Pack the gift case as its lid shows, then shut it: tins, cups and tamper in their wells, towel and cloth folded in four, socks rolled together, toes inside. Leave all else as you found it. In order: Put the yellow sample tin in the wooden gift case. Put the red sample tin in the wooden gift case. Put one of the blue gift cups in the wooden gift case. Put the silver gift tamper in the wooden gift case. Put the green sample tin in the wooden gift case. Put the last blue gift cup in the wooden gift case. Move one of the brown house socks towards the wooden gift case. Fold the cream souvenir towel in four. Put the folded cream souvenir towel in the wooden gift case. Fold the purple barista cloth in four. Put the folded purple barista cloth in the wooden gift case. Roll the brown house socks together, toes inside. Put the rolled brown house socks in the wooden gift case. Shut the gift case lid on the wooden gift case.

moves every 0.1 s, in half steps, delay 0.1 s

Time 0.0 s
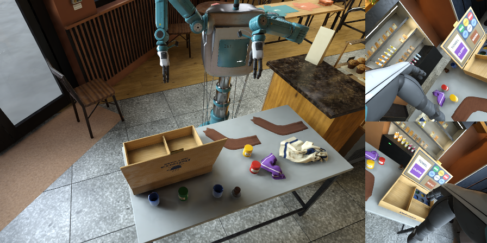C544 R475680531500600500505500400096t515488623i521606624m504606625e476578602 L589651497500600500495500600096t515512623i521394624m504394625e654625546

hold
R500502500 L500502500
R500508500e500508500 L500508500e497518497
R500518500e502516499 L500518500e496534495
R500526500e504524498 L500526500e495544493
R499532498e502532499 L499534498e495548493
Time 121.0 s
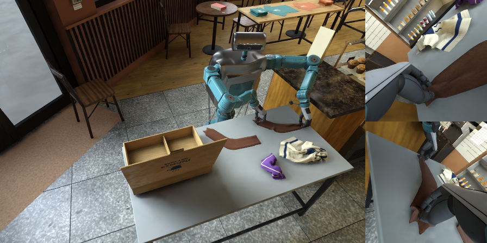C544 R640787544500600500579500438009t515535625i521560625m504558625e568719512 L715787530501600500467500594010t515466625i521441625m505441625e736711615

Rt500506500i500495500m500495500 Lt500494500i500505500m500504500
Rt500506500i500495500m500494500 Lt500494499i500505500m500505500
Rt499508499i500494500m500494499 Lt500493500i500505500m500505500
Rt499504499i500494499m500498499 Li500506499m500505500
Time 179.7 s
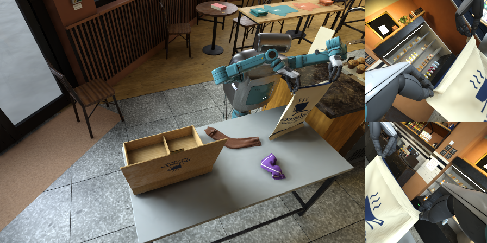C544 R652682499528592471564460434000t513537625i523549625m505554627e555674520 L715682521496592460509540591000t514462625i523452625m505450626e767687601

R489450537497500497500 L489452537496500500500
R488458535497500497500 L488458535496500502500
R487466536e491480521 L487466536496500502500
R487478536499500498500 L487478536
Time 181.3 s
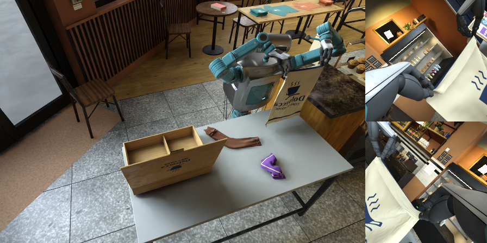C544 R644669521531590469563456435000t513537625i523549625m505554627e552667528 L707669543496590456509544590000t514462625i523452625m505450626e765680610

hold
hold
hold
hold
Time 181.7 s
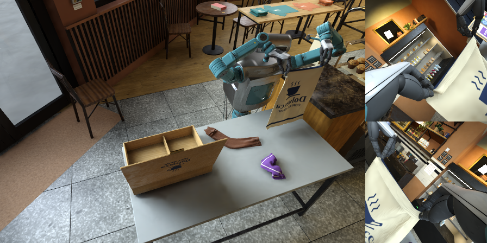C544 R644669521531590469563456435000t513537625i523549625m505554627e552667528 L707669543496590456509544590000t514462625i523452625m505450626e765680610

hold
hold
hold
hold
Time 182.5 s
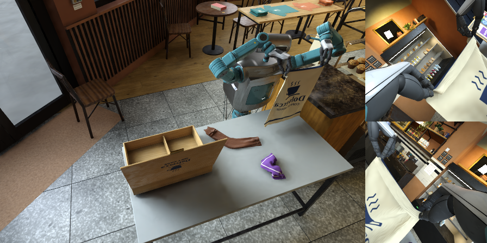C544 R644669521531590469563456435000t513537625i523549625m505554627e552667528 L707669543496590456509544590000t514462625i523452625m505450626e765680610

hold
hold
hold
hold
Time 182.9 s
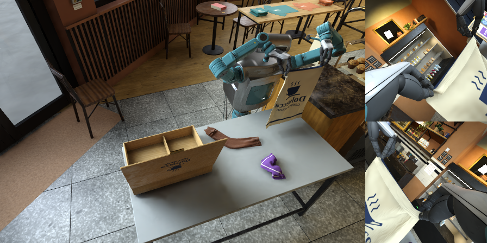C544 R644669521531590469563456435000t513537625i523549625m505554627e552667528 L707669543496590456509544590000t514462625i523452625m505450626e765680610

hold
hold
hold
hold
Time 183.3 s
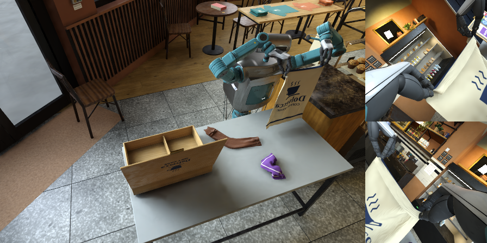C544 R644669521531590469563456435000t513537625i523549625m505554627e552667528 L707669543496590456509544590000t514462625i523452625m505450626e765680610

hold
hold
hold
hold
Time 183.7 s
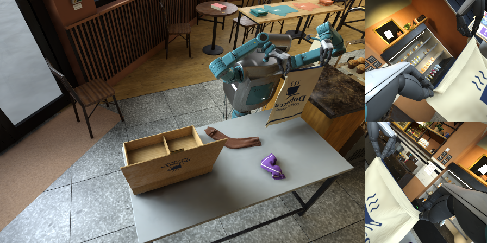C544 R644669521531590469563456435000t513537625i523549625m505554627e552667528 L707669543496590456509544590000t514462625i523452625m505450626e765680610

hold
hold
R498502501 L498500501
R497504503 L499502503
R498506505 L498506505
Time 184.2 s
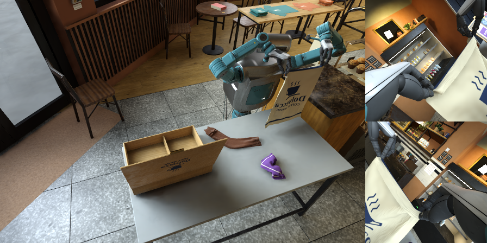C544 R644670521531590469563456435000t513537625i523549625m505554627e552667528 L707669543496590457509544590000t514462625i523452625m505450626e765680610

R497508508 L497510508
R496512510 L496512512
R495516513 L496516512
R495516515 L496516512
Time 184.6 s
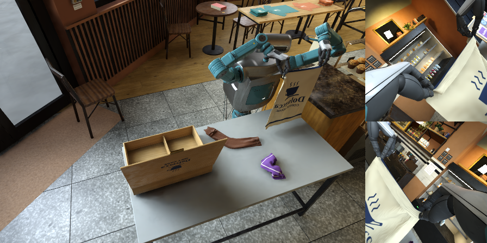C544 R644671523531590469563456435000t513537625i523549625m505554627e551668528 L706671545496590456509544590000t514462625i523452625m505450626e766681611

R497516514 L496516512
R496514512 L496514512
R496510510 L496512510
R496506506 L497506508
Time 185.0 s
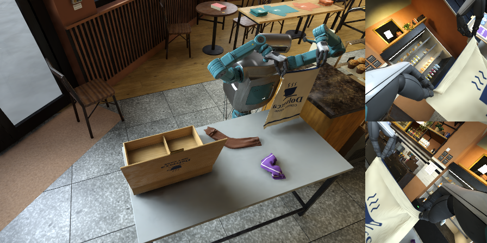C544 R643675526531590469563456435000t513537625i523549625m505554627e550668528 L705675548496590456509544589000t514462625i523452625m505450626e767682613

R499504503 L500504504
hold
L500500500
hold
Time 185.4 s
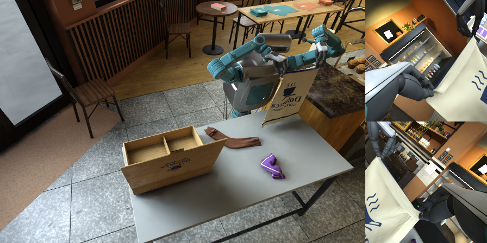C544 R642676527531590469563456435000t513537625i523549625m505554627e549668528 L705676548496590456509544589000t514462625i523452625m505450626e767683614

hold
hold
L500500500
hold
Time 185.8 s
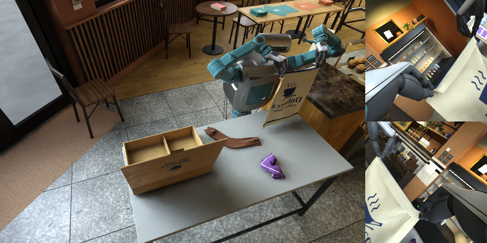C544 R642676527531590469563456435000t513537625i523549625m505554627e549668528 L705676548496590457509544590000t514462625i523452625m505450626e767683613

R499500498 L501500497
R504504490 L504504490
R510510477 L507510475
R515518457 L515518457
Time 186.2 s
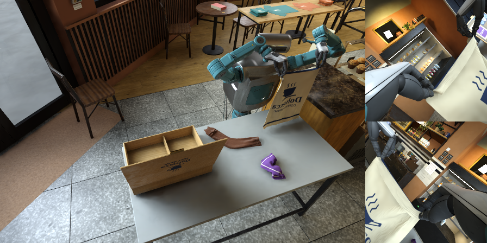C544 R643676526531590469563456435000t513537625i523549625m505554627e549668528 L705676547496590456509544589000t514462625i523452625m505450626e767683613

R519524442 L521524441
R523528434501500502500e506522478 L524528436502500499500
R523528434e507520480 L523528434
R522526437e509522479 L524526436
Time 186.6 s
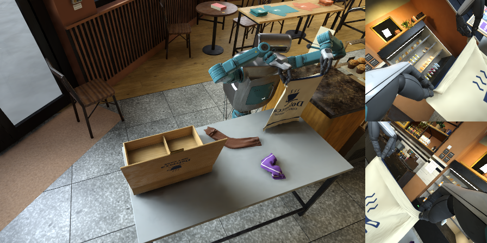C544 R647681514530590469563457435000t513537625i523549625m505554627e551673523 L709681536496590457509543590000t514462625i523452625m505450626e768686609

R522528437500500500500e511524478 L524528436500500500500
R522534439e511524480 L521534440
R520538444503500501500 L518538445502500499500
R517542447 L518542449
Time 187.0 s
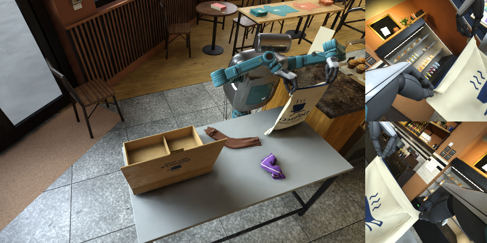C544 R652689499529591470563458435000t513537625i523549625m505554627e553677519 L714688521496591458509542590000t514462625i523452625m505450626e769690604

R516544450501500502500 L519544451502500499500
R517546452501500502500 L517548452
R517546452503500501500 L517546452503500501500e500514485
R517546452503500501500 L517546452504500500500
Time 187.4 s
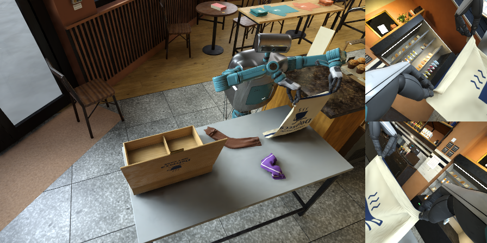C544 R656698489528592472564460434000t513537625i523549625m505554627e555683515 L718698511496592460509540591000t514462625i523452625m505450626e769694600

R517546452501500502500 L517544452
R517546452501500502500 L517546452502500499500
R517546452501500502500e513518488 L517546452502500499500
R517546456503500501500 L516546455502500499500
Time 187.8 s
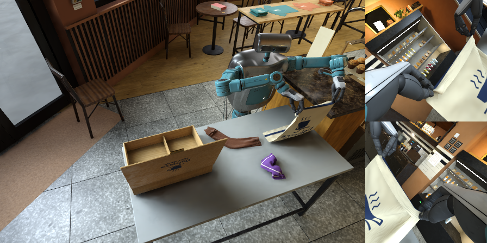C544 R659708478526593473565462434000t513537625i523549625m505554627e559689511 L722708500496593462509538592000t514462625i523452625m505450626e768697596

R515546457 L515546457
R513546458501500502500 L516548459502500499500
R513546458 L516548459
R516546459 L515546457502498499500e493512479
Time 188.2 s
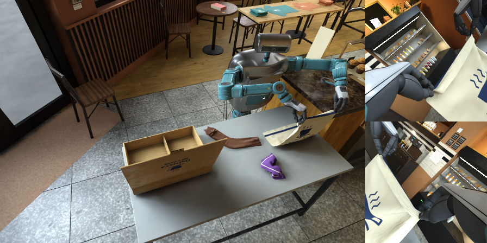C544 R662718469525593474565464433000t513537625i523549625m505554627e562693508 L725718491496593464510536593000t514462625i523452625m505450626e767701591

R515546457500500500500 L515546457e490508476
R515546457503500501500 L515546457502500499500
R515546457 L516546459
R516548459501500502500 L516548459503500501500
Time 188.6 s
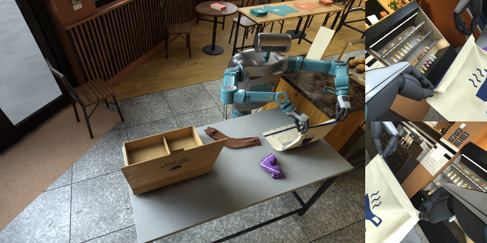C544 R665727461524594475565465433000t513537625i523549625m505554627e567698506 L728727483497594465509535593000t514462625i523452625m505450626e765704585

R513548458501500502500 L516546459
R514546460 L514546460502500499500
R516546459501500502500 L515546457
R515546457 L515546457
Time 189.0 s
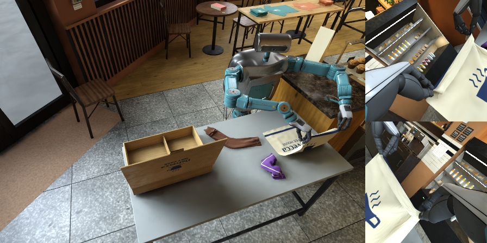C544 R669738451523594476566467433000t513537625i523549625m505554627e572703504 L731738473497594467510533594000t514462625i523452625m505450626e763709579

R515546457e532520493 L516546459502500499500
R513546458502500499500e534518494 L516546459
R514544460503500501500 L514544460
R511534469 L510534468500498500500
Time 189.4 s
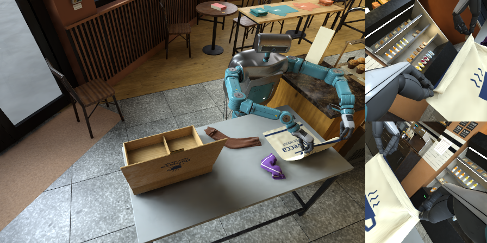C544 R672749442522595478566469432000t513537625i523549625m505554627e579708503 L734748463497595469510532594000t514462625i523452625m505450626e758713572

R507524480 L509524479
R503510490 L504510490500500500500
R501502497 L501502497
hold
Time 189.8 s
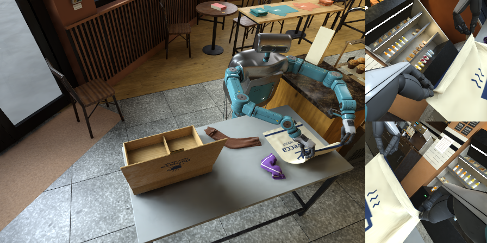C544 R673753438522595478567469432000t513537625i523549625m505554627e584711502 L736753460497595469509531595000t514462625i523452625m505450626e755716568

hold
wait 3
R498496505501500502500 L499496507502500499500
R493492516503500503500 L493494516504500498500e508484508
R489486531504500505500 L489488531508500499500
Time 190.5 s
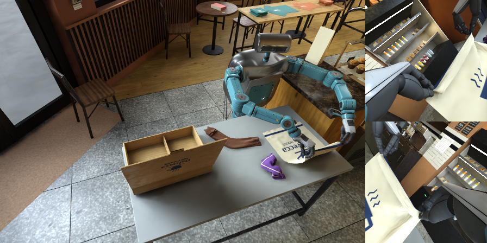C544 R673753439521595478567470432000t513537625i523549625m505554627e584711502 L736752461497595470509530595000t514462625i523452625m505450626e755716568

R486484540508500508500 L484484541511500500500
R484482545508500508500 L484480545511500500500
R486480549508500508500 L483482548513500499500
R483480548510500509500 L483480548512500497500
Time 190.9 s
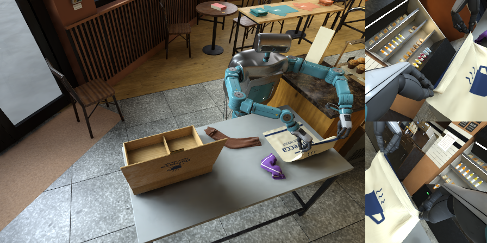C544 R670750446517597482568475431000t513537625i523549625m505554626e580707503 L733750468497597475509525596000t514461625i523452625m505450626e758712573

R483482548510500509500e483472505 L483482548512500497500
R483486548508500508500 L483486548513500499500
R483492548508500508500 L482492546511500500500
R484504545508500508500 L483502544509500501500
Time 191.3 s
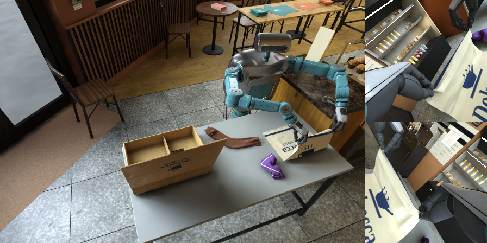C544 R666746459511599488569484429000t513537625i523549625m505554626e575702504 L729746480499599485510515598000t514461625i523452625m505450626e761708577

R486512545507500506500 L483512544509500501500
R486518545506498504500 L484518545508500499500
R483520544506498504500 L484520545508500499500
R483520544505500507500e486496503 L483520544508502499500e510496520
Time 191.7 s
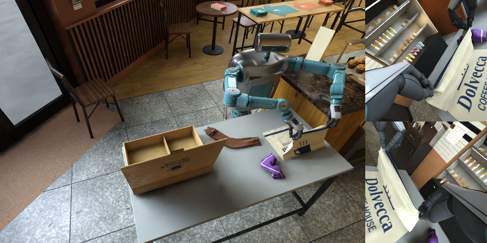C544 R663748468507599493570490429000t513537625i523549625m505553626e571702504 L725748490499600490509510599000t514461625i524452625m505450626e764708582

R483520544505500507500e488494503 L485520543506502500500
R486518545506500504500 L485518543506500500500
R486520545506500504500 L484520545508500499500
R485518543505500507500 L483520544508500499500
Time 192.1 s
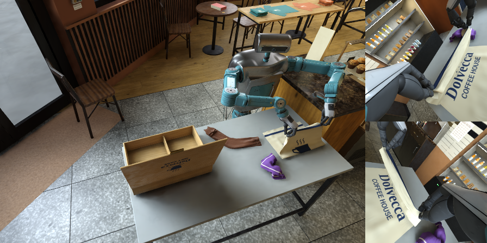C544 R659753478504600497570495428000t513537625i523549625m505553626e568702505 L722752500500600495510505599000t514461625i524452625m505450626e766708586

R484518541505500507500 L486518540506500500500
R489514531 L489514531504500500500
R493510520503500501500 L493508520504500500500
L497504510
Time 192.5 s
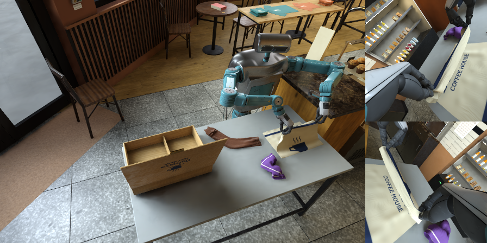C544 R657756486501600499570499428000t513537625i523549625m505553626e566703505 L719756508500600499510501600000t514461625i524452625m505450626e768709589

hold
hold
hold
hold
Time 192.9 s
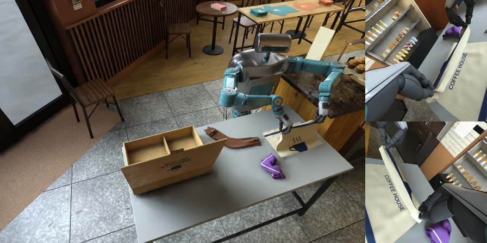C544 R656756487500600500570499428000t513537625i523549625m505553626e566703505 L719756508500600500510500600000t514461625i524452625m505450626e768709589

hold
R498498505 L498498505
R495496513 L496498512
R493494520 L493496520
R492494527 L492494527e503490514
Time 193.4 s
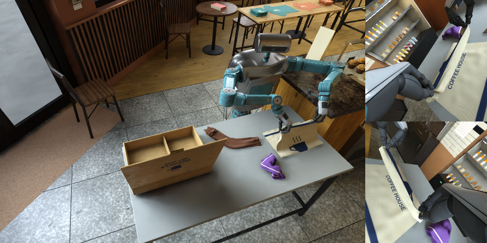C544 R656756488501600500570499428000t513537625i523549625m505553626e565703506 L718756510500600500510500599000t514461625i524452625m505450626e768709590

R491498530 L492496529
R491504530 L491502530
R489514526e494498502 L492514527
R490524523 L493524525
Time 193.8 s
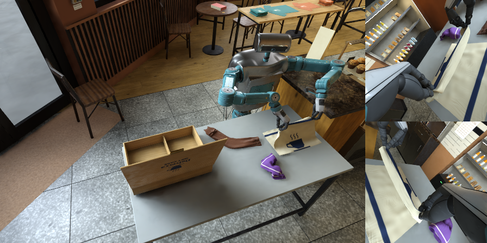C544 R654755494501600499570499428000t513537625i523549625m505553626e563702506 L716755516500600500510500599000t514461625i524452625m505450626e769708593

R490528523 L491530525
R491530525 L491530525
R491530525 L492530523
R492530523 L492530523
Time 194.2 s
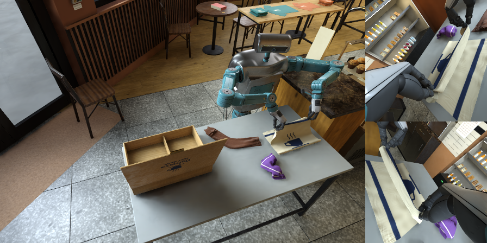C544 R652762500501600500570499428000t513537625i523549625m505553626e562704506 L714762522500600500510500600000t514461625i524452625m505450626e770711596

R491530521 L494530522
R493528520 L493528520
R494528518 L494528518
R495526515 L495528515
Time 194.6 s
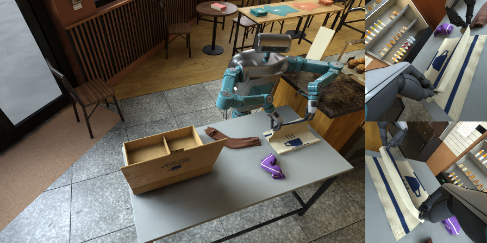C544 R651767504501600500570499428000t513537625i523549625m505553626e562708506 L713767526500600500510500600000t514461625i524452625m505450626e771714598

R495526515 L495526515
R493526516 L495526515
R493526514 L495526515
R495526513e500510500 L495526513
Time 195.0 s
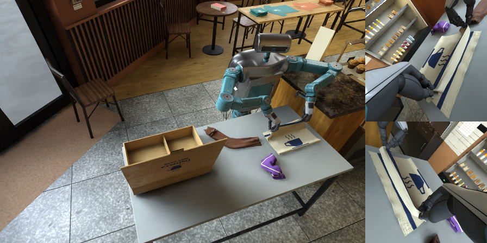C544 R649774508500600500570499428000t513537625i523549625m505553626e562712506 L712774529500600500510500599000t514461625i524452625m505450626e771717600

R496520510 L496520510
R497514508 L499512507
L500506504
hold
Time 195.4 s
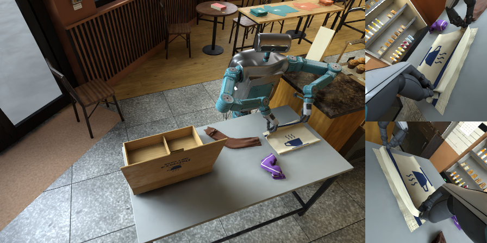C544 R649778510500600500570499428000t513537625i523549625m505553626e562714506 L711777531500600500510500600000t514461625i524452625m505450626e771719600

hold
hold
R502494495 L504494494
R505486485 L507486484
R510474472 L508474473
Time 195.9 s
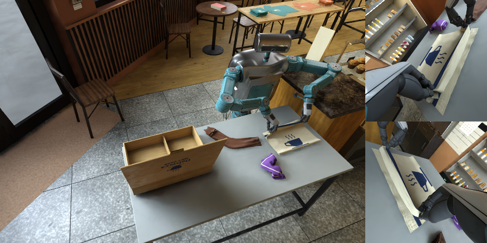C544 R649777509500600500570499428000t513537625i523549625m505553626e562714506 L711777530500600500510500600000t514461625i524452625m505450626e771719600

R512464465 L513464464e498476484
R514458460 L516458459e497472482
R515456457 L515458457
R515458457 L515456457
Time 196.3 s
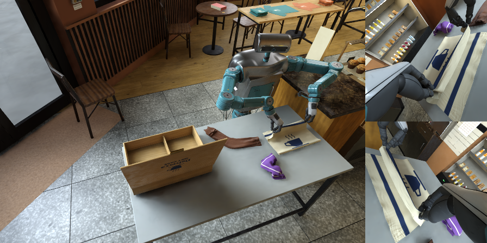C544 R651770502500600500570500428000t513537625i523549625m505553626e562710506 L714770524500600500510500600000t514461625i524452625m505450626e771715597

R515458457 L515458457
R516460455 L516460455498500501500
R517464452497500499500e506478500 L518464454496500500500
R516468450497500497500e511480500 L519466451496500500500
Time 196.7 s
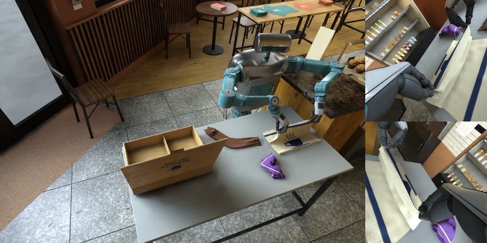C544 R655760491500600500570499428000t513537625i523549625m505553626e564705506 L717760513500600499510501600000t514461625i524452625m505450626e769711593

R516468450496500495500 L519468451494500500500
R516470450496500495500 L518470449494500500500
R516470450494500496500 L518470449494500500500
R518470449494500496500 L518470449494500500500
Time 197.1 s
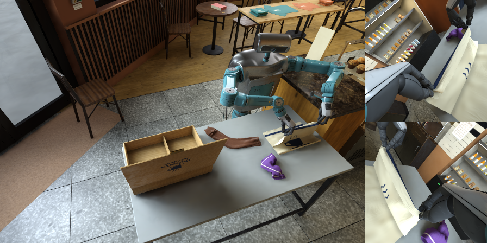C544 R658754482503600497570496428000t513537625i523549625m505553626e566702505 L721754504499600496510504599000t514461625i524452625m505450626e767709588

R518472449496500495500 L519474451493500499500e489488479
R515480448496500495500 L519482451494500500500e489490479
R516488450494500496500 L519488451494500500500
R516496450494500496500 L519496451494500500500
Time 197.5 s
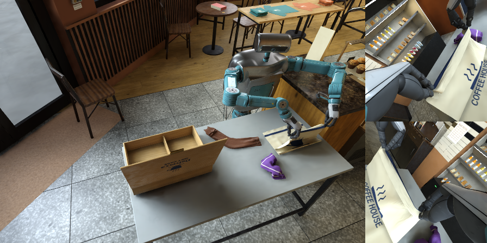C544 R662748469506600494569491429000t513537625i523549625m505553626e570701505 L725749491499600491510509599000t514461625i524452625m505450626e765707583

R518500449496500495500e520506496 L521498450494500500500
R516502450496500495500e524504496 L518500449494500500500
R516500450496500495500 L519500451494500500500
R517500452496500495500 L518500454493500499500
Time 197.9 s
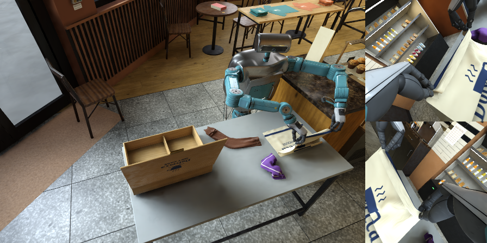C544 R666748459509599491569487429000t513537625i523549625m505553626e575702504 L729748480498599487510513599000t514461625i524452625m505450626e762708578

R516502455494500496500 L516502455494498500500
R512500465 L513502464496498500500
R508498477 L508500477496500500500
R503498490499500498500
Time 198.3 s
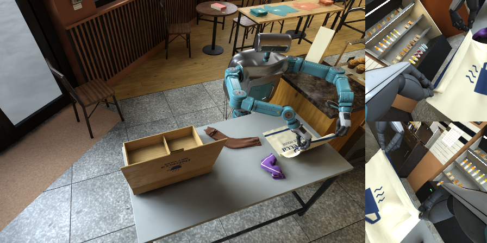C544 R669748450512599488569483429000t513537625i523549625m505554626e580704503 L732748471498599483510517598000t514461625i523452625m505450626e758709572

hold
hold
L502500499
hold
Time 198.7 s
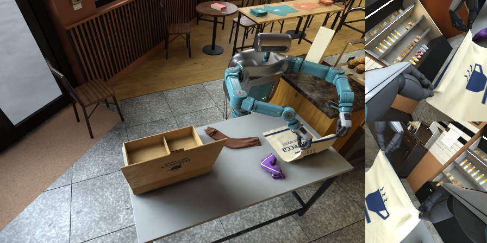C544 R670748449512598488569483430000t513537625i523549625m505554626e581705503 L732748471498598482510518598000t514461625i523452625m505450626e758710572

L500500500
L499498503
R497498508 L497498508502500499500
R493496516501500502500 L495494515
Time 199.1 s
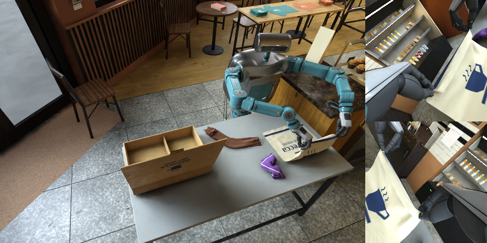C544 R670748449512598488569483429000t513537625i523549625m505554626e581705503 L732748471498598482510518598000t514461625i523452625m505450626e758710572

R490490528503500503500 L490490528504500500500
R487488536504500505500 L487488538506500500500
R486486540504500505500e478480505 L486488540506500500500
R485486543504500505500e480478504 L485486543506500500500e514482523
